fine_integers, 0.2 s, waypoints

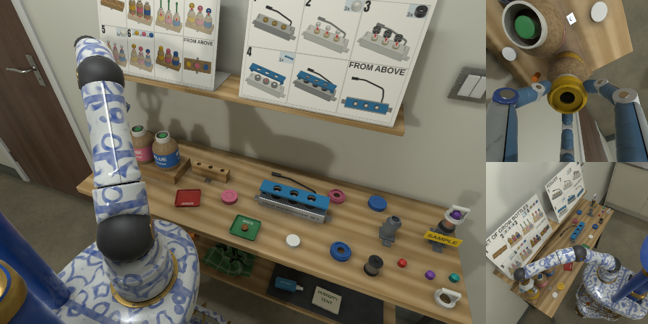R 474 406 186, 1 0 -100, -50 87 0, 50, tips 0 -33 146, 30 17 146, -27 16 146. Base. Camera -171 -342 747, 70 27 -66, 36 -93 0
47350,40609,18594,-8073,30264,19,5009,0,-3318,14566,2971,1703,14593,-2719,1633,14566,0,0,0

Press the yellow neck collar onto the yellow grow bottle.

47350,40609,17094,-8055,30244,30,3576,0,-244,13132,-679,-627,12392,666,-396,12565,4,29,1
